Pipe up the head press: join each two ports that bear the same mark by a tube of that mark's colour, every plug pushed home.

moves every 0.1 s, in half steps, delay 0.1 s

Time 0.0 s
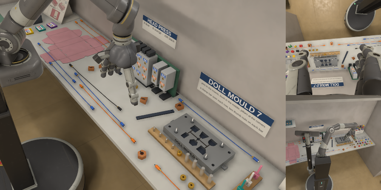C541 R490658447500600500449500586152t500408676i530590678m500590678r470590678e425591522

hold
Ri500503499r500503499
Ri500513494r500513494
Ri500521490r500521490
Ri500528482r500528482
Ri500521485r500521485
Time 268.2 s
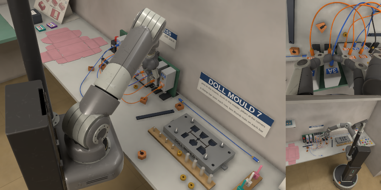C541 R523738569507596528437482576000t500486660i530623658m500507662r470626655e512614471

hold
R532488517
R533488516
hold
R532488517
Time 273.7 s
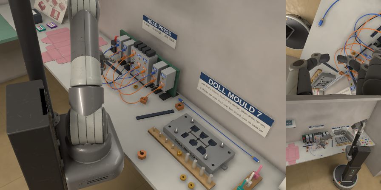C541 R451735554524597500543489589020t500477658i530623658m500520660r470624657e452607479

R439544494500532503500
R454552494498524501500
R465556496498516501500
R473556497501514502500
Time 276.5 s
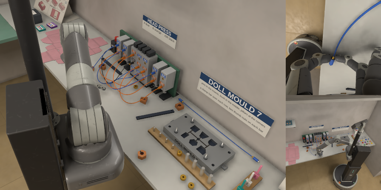C541 R432776553521598492568492573008t500482657i530622659m500513660r470624657e441639493

Rt500503501m500495500
Rt500499501m500499500
Rt500506496i500501499m500488492r500497503
Rt500514491i500498502m500476482r500494505
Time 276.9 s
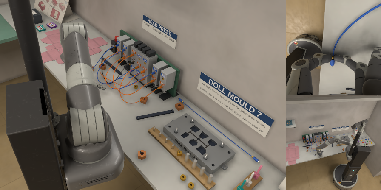C541 R432776553521598492568492573004t500483657i530622660m500510660r470624657e441639493

Rt500520486i500494505m500469474r500493506
Rt500520488i500492506m500472479r500492506
Rt500517491i500491507m500475483r500492506
Rt500514493i500492506m500479487r500492506
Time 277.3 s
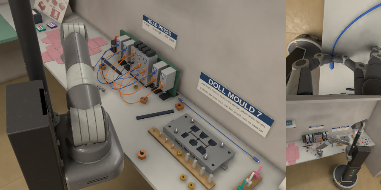C541 R432777553521597492568491572000t500486656i530615665m500507658r470615664e441639493

Rt500512495i500492506m500481489r500492505
Rt500512493i500494504m500480487r500492505
Rt500513493i500496502m500479486r500492505
Rt500514492i500498501m500478485r500492504
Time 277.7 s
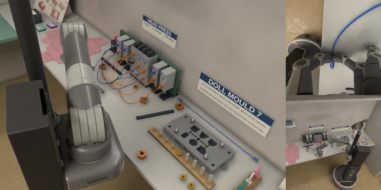C541 R433776553521597493568490572000t500486657i530611668m500507659r470606670e441639492

Ri500501500m500477485r500495503
Rt500515491m500476483r500498501
R500494497497498502500m500475483r500501500
R502476496498494501500
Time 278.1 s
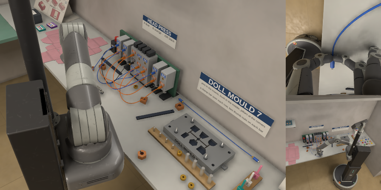C541 R432776553521598493568491573000t500487657i530612667m500507660r470602673e441638492

R504454495499484498500t500516490i500496502m500474481r500499500
R505438494499470498500t500515491i500494504m500477483r500496502
R509428496500456497500t500512494i500492505m500481488r500494503
R516418501502446496500t500512493i500492505r500494503
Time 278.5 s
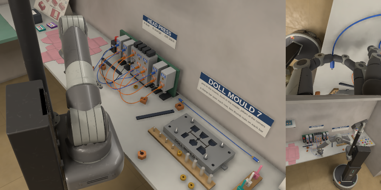C541 R434764552523597498550490586000t500487658i530607670m500507660r470599674e442626488

R517414503503442498500t500514491m500477484
R519414506503442498500t500517489i500496502m500474481
R531418512502442496500t500519487m500471477
R546424523500442497500t500520486i500498501m500469475
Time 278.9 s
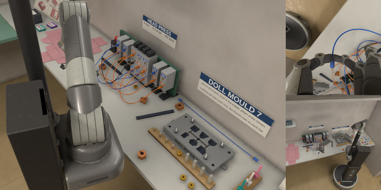C541 R439745554523597511507487599000t500487658i530601674m500507661r470595676e448609480

R567442538502448499500t500520486i500498501m500468474
R586466554503458500500t500521485r500501499
R594486563502468499500i500499500m500467473
R597496566502474499500i500499500m500467472
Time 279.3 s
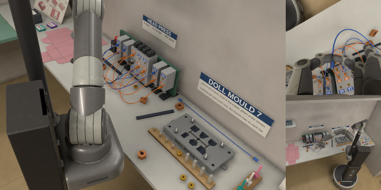C541 R456736565519596520474485595000t500487658i530599675m500507661r470595676e463605479

R597498566503474500500t500522484i500499500m500466471
R598498565503474500500i500497501
R599500567503474500500i500497501m500465470r500499501
R597504566503472500500
